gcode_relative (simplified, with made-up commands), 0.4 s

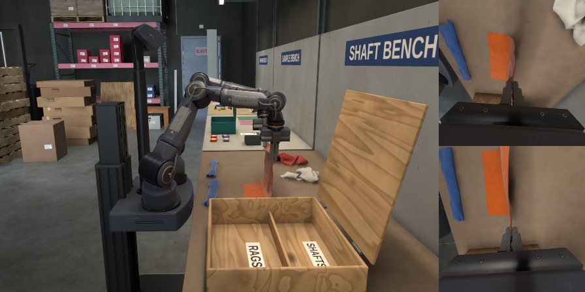R 517 -137 1010, 0 9 -100, 100 0 0, 2. L 517 92 1010, 1 -42 -91, 100 1 0, 2. Base. Camera 294 -1454 1374, 0 97 -23, 100 -1 -1

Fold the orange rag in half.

T1 G91 G1 X26.9 Y-0.6 Z-20.5 A0.0 B0.0 C0.0 S0.0
T2 G91 G1 X26.9 Y-0.2 Z-20.4 A0.0 B0.0 C0.0 S0.0
